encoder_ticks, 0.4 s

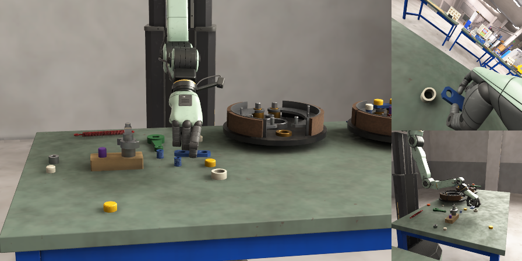R joints -8 13 91 -3 -65 5, 673 94 879, 4 0 -100, 100 7 4, 16, tips 23 32 129, 24 79 130, 8 54 76, -13 51 67. Torso joints 734. Base. Camera 2174 192 1349, -96 -6 -26, -6 100 0
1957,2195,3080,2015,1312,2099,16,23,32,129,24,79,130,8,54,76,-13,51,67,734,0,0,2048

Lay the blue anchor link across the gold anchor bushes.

1957,2198,3074,2015,1314,2099,1,24,40,125,25,69,126,8,54,76,-13,51,67,734,-89,0,2048
